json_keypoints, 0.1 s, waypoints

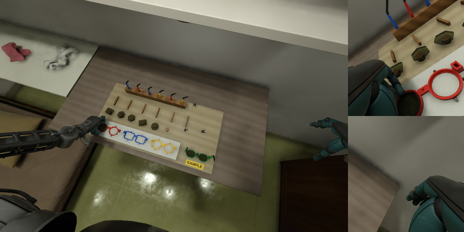R 449 -409 341, 0 0 -100, 100 0 0, 96, tips 15 -12 123, 21 106 124, 4 106 125, -13 107 122. L 318 482 24, 2 -1 -100, -100 -3 -2, 24, tips 16 -20 106, 17 -73 108, 7 -45 64, -10 -42 58. Base. Head 17 69. Camera 213 17 822, 35 11 -93, 30 -96 0
{"right": {"points": [449.2, -409.4, 461.2, 391.2, -409.4, 341.2, 507.2, -409.3, 341.2], "thumb": [15.0, -12.1, 123.1], "index": [21.1, 105.7, 124.2], "middle": [4.0, 106.3, 125.3], "ring": [-12.5, 106.7, 121.6]}, "left": {"points": [315.2, 483.0, 144.1, 295.6, 481.1, 23.7, 339.9, 482.3, 24.6], "thumb": [16.0, -19.9, 106.4], "index": [16.6, -73.4, 107.8], "middle": [6.6, -45.0, 64.2], "ring": [-9.8, -42.2, 57.8]}, "base": [0.0, 0.0, 0.000], "head": [0.301, 1.201]}

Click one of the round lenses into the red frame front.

{"right": {"points": [448.7, -409.6, 461.2, 390.7, -409.6, 341.2, 506.7, -409.6, 341.2], "thumb": [14.9, -12.0, 123.1]}, "left": {"points": [314.5, 483.1, 146.4, 293.2, 481.2, 26.0, 340.8, 482.4, 27.0], "thumb": [15.6, -19.3, 105.9], "index": [16.7, -74.1, 107.3], "middle": [6.6, -44.5, 68.7], "ring": [-9.8, -41.2, 61.7]}, "base": [0.0, -0.5, 0.000], "head": [0.306, 1.198]}
